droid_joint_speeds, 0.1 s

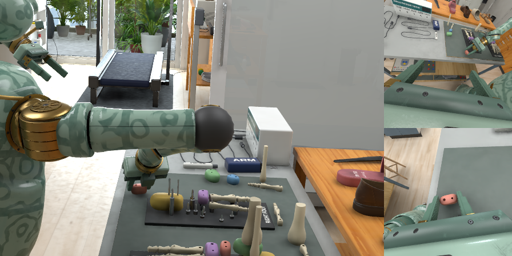R joints 109 50 -121 126 -129 34 21, 461 -101 42, 32 56 -76, 87 -49 0, 41. L joints 51 79 -16 115 -82 80 -47, 462 284 278, 37 -73 -57, -86 -51 9, 110. Torso joints 272. Base. Camera -525 -1144 635, 72 63 -28, 67 -74 6

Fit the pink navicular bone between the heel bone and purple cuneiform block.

[0.26, 0.07, 0.19, 0.07, -0.05, 0.42, 0.40, 0.71, 0.03, -0.03, -0.03, -0.01, -0.04, 0.02, 0.01, 0.00, 0.001, 0.000, 0.000, 0.00]
